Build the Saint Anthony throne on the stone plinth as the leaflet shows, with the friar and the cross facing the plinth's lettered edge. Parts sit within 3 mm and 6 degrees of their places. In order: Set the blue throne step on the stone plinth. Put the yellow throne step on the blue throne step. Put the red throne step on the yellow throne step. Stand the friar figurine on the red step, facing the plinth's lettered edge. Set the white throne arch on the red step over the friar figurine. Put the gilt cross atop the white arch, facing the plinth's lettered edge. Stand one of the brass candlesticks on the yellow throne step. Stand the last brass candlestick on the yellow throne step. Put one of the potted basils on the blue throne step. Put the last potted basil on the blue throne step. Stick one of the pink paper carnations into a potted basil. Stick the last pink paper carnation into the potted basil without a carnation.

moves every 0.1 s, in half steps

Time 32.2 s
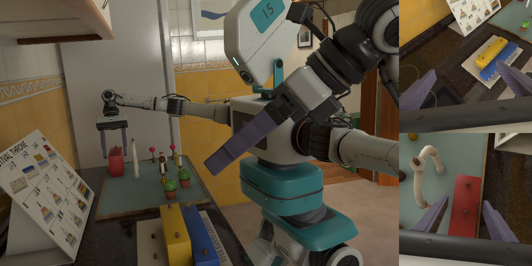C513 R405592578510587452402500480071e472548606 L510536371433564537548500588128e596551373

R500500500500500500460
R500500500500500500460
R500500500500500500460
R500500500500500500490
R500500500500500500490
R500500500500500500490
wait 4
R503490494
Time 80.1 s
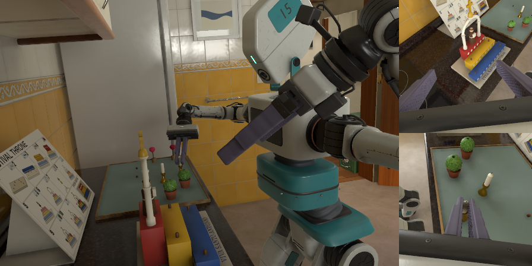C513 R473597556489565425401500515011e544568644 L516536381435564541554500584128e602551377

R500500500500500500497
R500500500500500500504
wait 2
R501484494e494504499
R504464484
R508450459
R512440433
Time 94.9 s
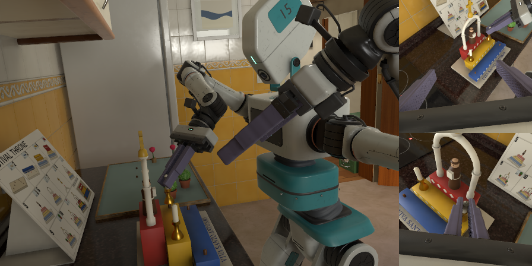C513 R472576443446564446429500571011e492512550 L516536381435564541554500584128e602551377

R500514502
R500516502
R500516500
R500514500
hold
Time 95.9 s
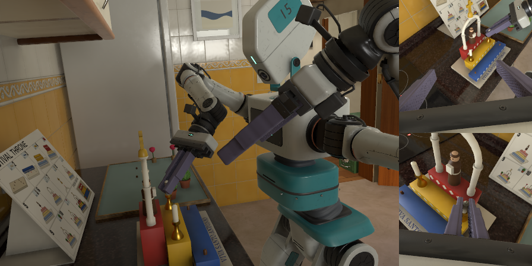C513 R472580443446565446429500571017e491514549 L516536381435564541554500584128e602551377

hold
hold
R502496500
R507480507
R512462517
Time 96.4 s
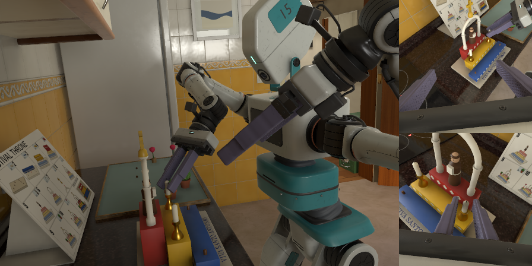C513 R473577444446565446429500571030e491513550 L516536381435564541554500584128e602551377

R515442537498496500500e511468549
R517434557498490502527
R513448579498482502500
R507474594498476500500
R499500600498474500500e491534645
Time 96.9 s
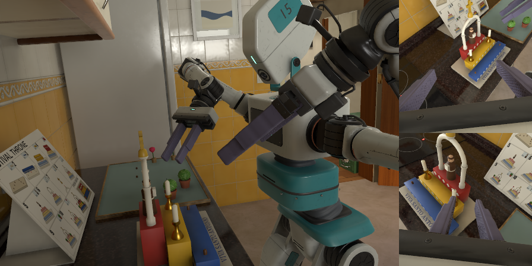C513 R476565464454563437420501560051e492509575 L516536381435564541554500584128e602551377

R494522603498474502500e500550647
R491538601498474502500e509566644
R489544597498474500500e523574638
R485548596498472500500e538582629
R483548594498474502500e549584616
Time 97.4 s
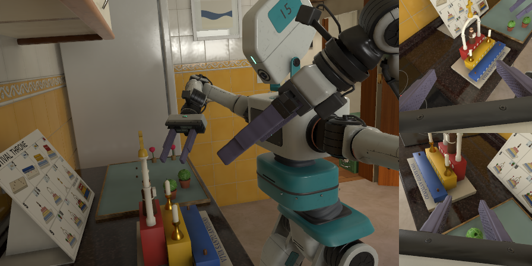C513 R473575491470560426407501538057e496527613 L516536381435564541554500584128e602551377

R482558584498480502500e549582592
R480564570498486502500e544568566
R482558542500492500500
R488546517
R494528503
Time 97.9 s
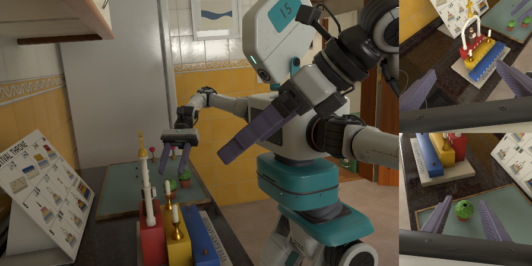C513 R470590503477559423404501529057e505543628 L516536381435564541554500584128e602551377

R498508500
hold
hold
R497514492
R497532486
R495542484
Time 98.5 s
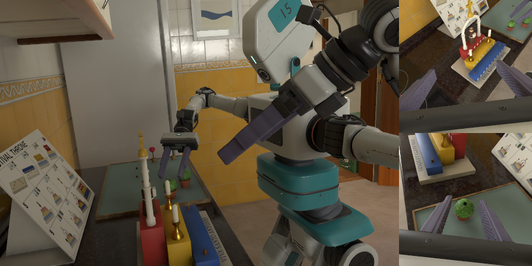C513 R469593502477559423404500529057e503543626 L516536381435564541554500584128e602551377

R495540484
R495534484
R497526488
R497514494e493496495
hold
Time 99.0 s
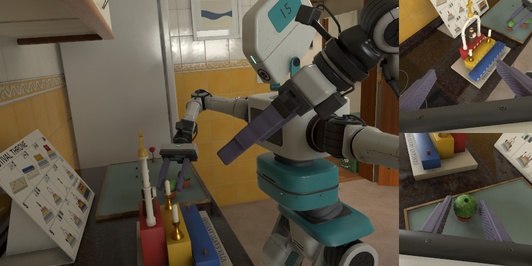C513 R468601498477559423404501529057e499545622 L516536381435564541554500584128e602551377

R500500500
R500500500500500500487
hold
hold
hold
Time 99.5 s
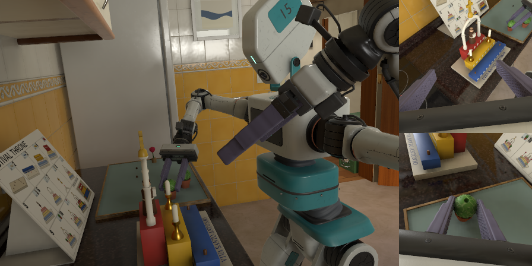C513 R468601498477559423404500529045e499544622 L516536381435564541554500584128e602551377

hold
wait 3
R501484494
R506468483
R516458456500498502500
R526456429500496502500
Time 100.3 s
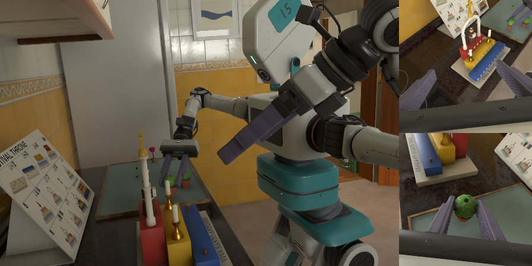C513 R469595494477559423404500529045e497542619 L516536381435564541554500584128e602551377

R532458413500494500500e453462424
R537462406500490500500e454462414
R541466402500486500500e459464407
R543470402500486500500e465470405
R545470403498486500500e475472404
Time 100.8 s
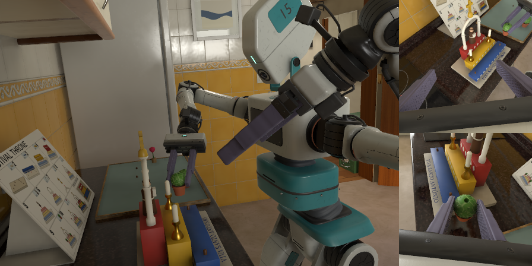C513 R479586468484560421402500519045e485532595 L516536381435564541554500584128e602551377

R547472405498486500500e481476405
R549474405500488500500e487478405
R549474405500488500500e493482404
R549476403498486500500e499486406
R547480403498486500500e505490405
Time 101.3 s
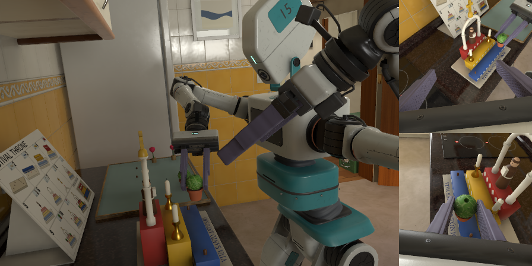C513 R493579442494560420400500507045e482526569 L516536381435564541554500584128e602551377

R541488400498486500500e507502403
R531494397498486500500e509514403
R516502394498486500500
R502512395500488502500
R489524401500490502500
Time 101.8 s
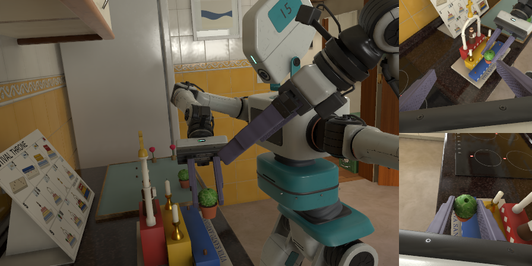C513 R500578414505560420400500494045e485532542 L516536381435564541554500584128e602551377

R482532411498492500500
R482536439
R487534467498498500500
R491522489
hold
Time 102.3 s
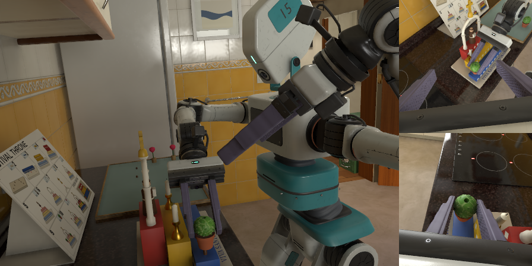C513 R497586399509559420401500489045e488544528 L516536381435564541554500584128e602551377

hold
R498500500
hold
R498504500
R500508500
R500512500
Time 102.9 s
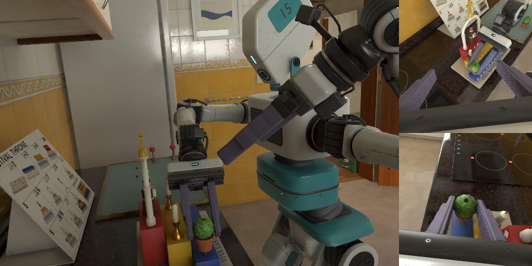C513 R497587399508559420401500489045e488544528 L516536381435564541554500584128e602551377

R500514500
R500514500
R500512500
R500508500
hold
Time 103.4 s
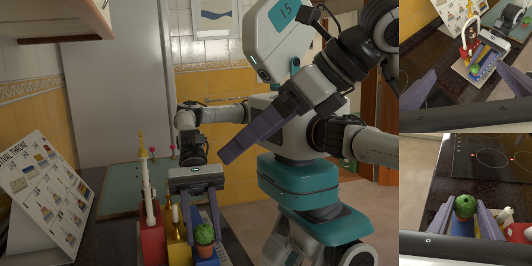C513 R497591399508559420401500489045e488546528 L516536381435564541554500584128e602551377

hold
hold
R500500502500500500514
hold
hold
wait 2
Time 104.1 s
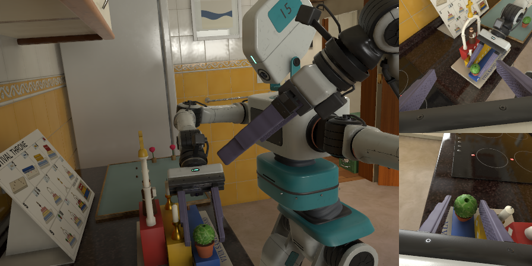C513 R497591400508559420401500489059e488546529 L516536381435564541554500584128e602551377

hold
R498492504
R499474514500502500500
R499458534500508500500
R501446558500518500500
R503450572500528500497
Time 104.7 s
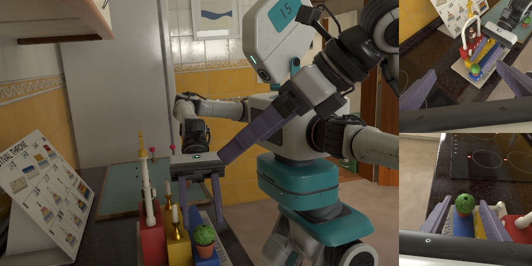C513 R497583407503559419400500496059e486535536 L516536381435564541554500584128e602551377

R503464576502534498500
R501478574504536498500
R497484575504538498500
R495486575502538498500
R491486575500538498500e513464533
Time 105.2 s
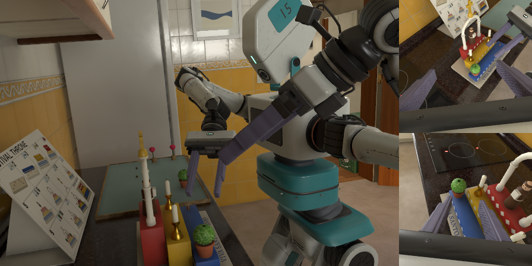C513 R497576427477560423404500529056e490516548 L516536381435564541554500584128e602551377

R489486575502538498500
R487484576502538498500
R485486576502540498500
R481486576502540498500e522466518
R483488578504538498500e526464518
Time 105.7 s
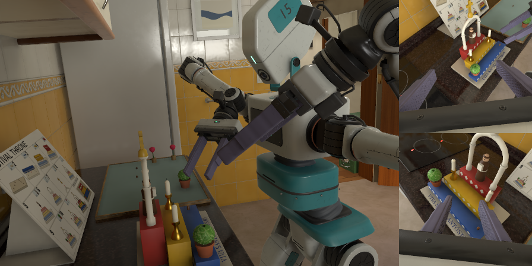C513 R493571448452560436421502561056e494507556 L516536381435564541554500584128e602551377

R483488578504538498500e524468518
R481490580502538498500e522474516
R481494580502538500500e519476514
R481496580502540500500e519478510
R483498580502540498500e519480510
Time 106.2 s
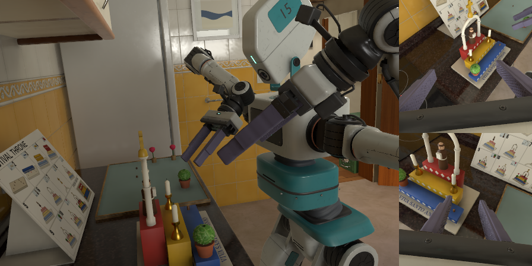C513 R488569470434562457447502585056e500500561 L516536381435564541554500584128e602551377

R483502580504538498500e517484510
R486508582504538498500e515486507
R488512582502538498500e512488503
R489516579502538500500e510490501
R491522579502538500500e508494497
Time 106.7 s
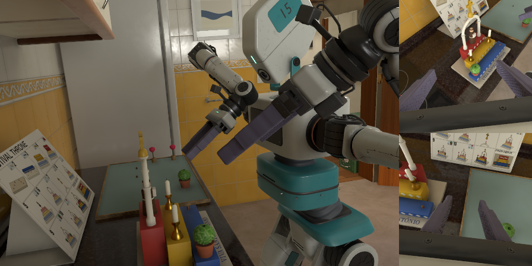C513 R484571492424563483479501598056e503496563 L516536381435564541554500584128e602551377

R493526579502538498500e506496495
R493528577502538498500
R493534577502538498500
R495544579502536498500
R493552581502530500500
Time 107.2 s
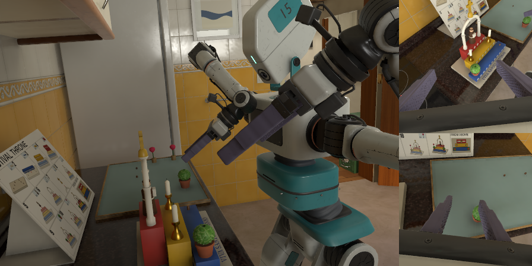C513 R483580513424564510514501599056e503497562 L516536381435564541554500584128e602551377

R492552569502522500500
R492544543502512500500
R494530521
hold
hold
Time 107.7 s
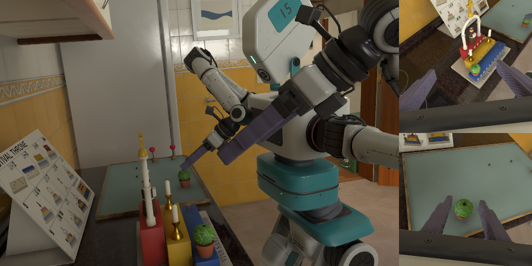C513 R481589524425564519524500597056e499501561 L516536381435564541554500584128e602551377

R500500500
hold
R496510500e502500498
R490526501e493508491
R486538503e485518485
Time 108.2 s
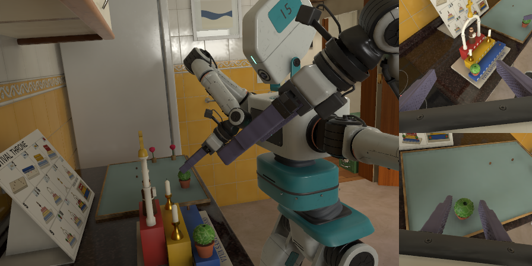C513 R480593524426564519524499597056e499501560 L516536381435564541554500584128e602551377

R484542503e480520484
R484538503
R486532503
R492522503
R498510500
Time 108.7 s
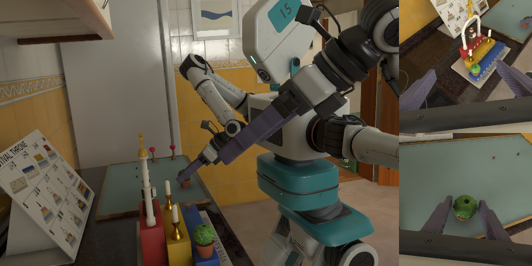C513 R476601525426564519524499597056e494507557 L516536381435564541554500584128e602551377

hold
hold
R500500500500500498488
hold
hold
hold
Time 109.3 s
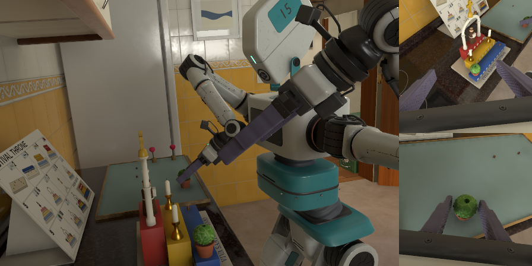C513 R476602525426565519524499597052e494507557 L516536381435564541554500584128e602551377

hold
hold
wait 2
R499482494
R500464482500498500500
R504450453498488500500
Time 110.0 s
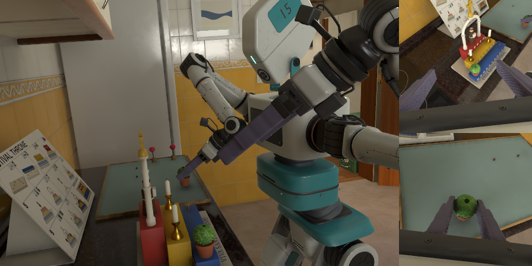C513 R476598523426565518524499597045e495505559 L516536381435564541554500584128e602551377

R505444425500476500500
R507444407500468500500e524476496
R509448399500464500500e521480492
R508452395500460500500e513490493
R508456393500460500500e507496493
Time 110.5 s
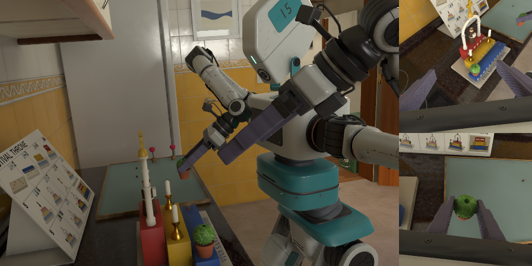C513 R478584499424565497495499600045e501500558 L516536381435564541554500584128e602551377

R510460393500460500500e503500490
R510464391498460500500e501504486
R512480388498460500500e496510476
R512498390500460500500e491518467
R512522394500464500500e484528459
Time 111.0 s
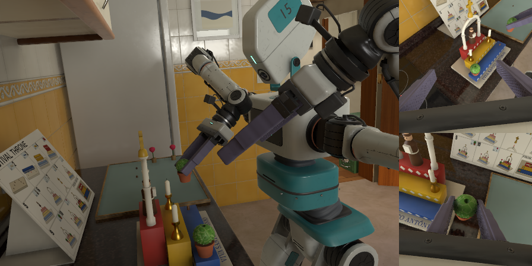C513 R481577469430565470459498591045e500502552 L516536381435564541554500584128e602551377

R512544409498468500500e484536455
R508552439498480500500e485532463
R503544472500490500500e490524475
R501526492e493512489
Re498504498
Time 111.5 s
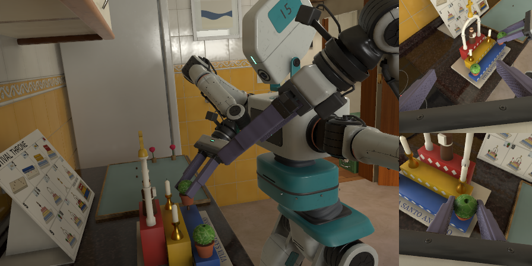C513 R483587455436565459445498583045e497509543 L516536381435564541554500584128e602551377

hold
hold
R500504500498500500500
R500508500
R500514500
